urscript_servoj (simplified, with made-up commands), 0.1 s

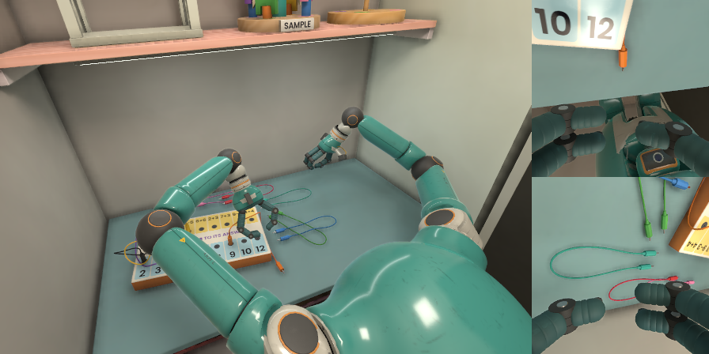R joints 89 76 -23 95 95 -89 -52, 604 -256 172, 34 41 -85, -10 91 40, 22, tips 0 -20 129, 12 19 131, -12 19 131. L joints 131 53 -84 85 138 -100 140, 443 67 138, -56 -11 -82, -16 -96 24, 22, tips 0 20 129, 12 -19 131, -12 -19 131. Torso joints 299. Base. Camera -77 373 716, 72 -44 -54, -55 -84 -4
right: servoj([1.5514, 1.3296, -0.3948, 1.6641, 1.6549, -1.5466, -0.9042])
right: rq_move(210)
right: set_thumb([0.000, -0.020, 0.129])
right: set_index([0.012, 0.019, 0.131])
right: set_middle([-0.012, 0.019, 0.131])
left: servoj([2.2946, 0.9296, -1.4630, 1.4811, 2.4015, -1.7520, 2.4382])
left: rq_move(210)
left: set_thumb([0.000, 0.020, 0.129])
left: set_index([0.012, -0.019, 0.131])
left: set_middle([-0.012, -0.019, 0.131])
set_torso([0.299])
set_base([0.000, 0.000, 0.0000])

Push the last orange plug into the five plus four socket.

right: servoj([1.5498, 1.3295, -0.3945, 1.6639, 1.6550, -1.5453, -0.9051])
left: servoj([2.3204, 0.8282, -1.5611, 1.5034, 2.3979, -1.7175, 2.7070])
left: rq_move(209)
left: set_thumb([0.000, 0.020, 0.130])
